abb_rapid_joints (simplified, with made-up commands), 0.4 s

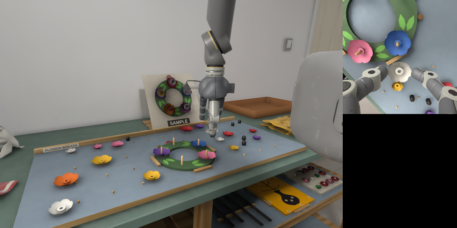R joints 2 42 -20 113 19 35 -7, 525 -159 98, 0 0 -100, 72 -69 0, 41, tips 0 -34 176, 30 111 167, 0 30 178, -30 111 168. Torso joints 812. Base. Camera 79 352 327, 77 -58 -27, -60 -80 0
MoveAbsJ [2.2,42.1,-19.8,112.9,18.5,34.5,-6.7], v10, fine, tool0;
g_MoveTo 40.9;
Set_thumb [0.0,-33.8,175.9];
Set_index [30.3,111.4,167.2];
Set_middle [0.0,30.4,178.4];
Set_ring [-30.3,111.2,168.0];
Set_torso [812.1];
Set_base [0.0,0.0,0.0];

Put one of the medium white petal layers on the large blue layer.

MoveAbsJ [-1.3,44.3,-18.5,110.4,18.4,34.3,-4.9], v150, fine, tool0;
g_MoveTo 26.1;
Set_thumb [0.0,-30.2,175.3];
Set_index [30.3,111.1,167.4];
Set_middle [0.0,25.6,177.3];
Set_ring [-30.3,117.4,162.7];
